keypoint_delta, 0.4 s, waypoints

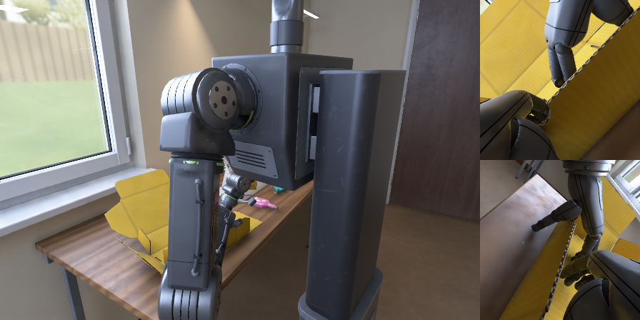R -79 529 833, -4 100 3, -74 -1 -68, 75, tips 16 -4 104, 18 85 105, 5 82 106, -11 86 102, -23 84 88. L -124 539 744, -3 100 2, 70 4 -72, 78, tips 13 7 104, 17 -85 105, 3 -82 105, -11 -86 103, -23 -86 87. Base. Camera 552, 0 29 96, 100 1 0

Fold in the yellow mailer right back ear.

R516436551530498473490501516t498498501m498502499r500500500l500501500 L496509503510496490505504498t500500500i500500500m501486501r499499500l500500501 B500500500
